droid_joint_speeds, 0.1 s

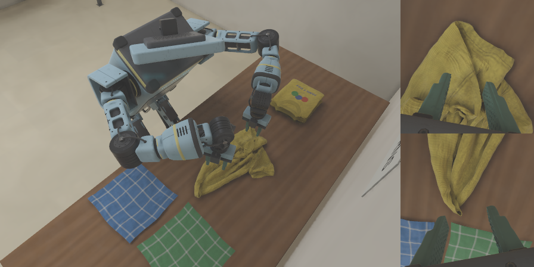R joints 134 33 -83 85 100 -103 -60, 566 -182 975, -2 2 -100, 92 40 -1, 51. L joints 138 28 -107 95 -78 80 165, 535 128 861, 0 3 -100, 98 19 0, 43. Torso joints 317. Base. Camera 879 -669 1903, -39 47 -79, 74 67 4

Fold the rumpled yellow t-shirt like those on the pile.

[-0.01, 0.02, -0.01, 0.00, -0.10, 0.01, -0.58, 0.54, 0.25, -0.18, -0.50, -0.06, 0.33, -0.50, 0.36, 0.61, -0.001, 0.000, 0.000, 0.00]
